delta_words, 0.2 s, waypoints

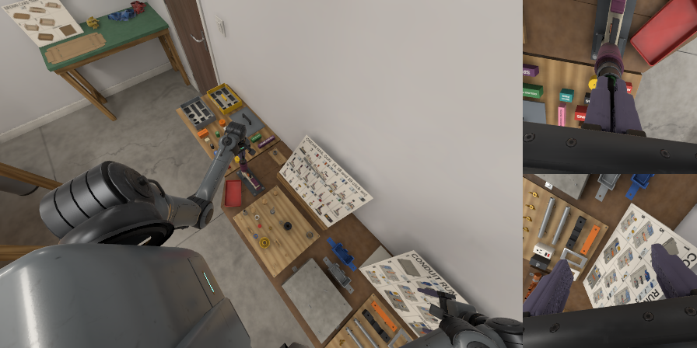R 514 664 -171, 0 100 0, 20 0 98, 94. L -105 811 464, 0 100 -1, -79 0 -61, 8. Base. Camera 1053, 0 91 40, 100 0 0

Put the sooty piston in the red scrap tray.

R away 1 L right 1 up 52 away 1 ccw 1 close 8 B500500500
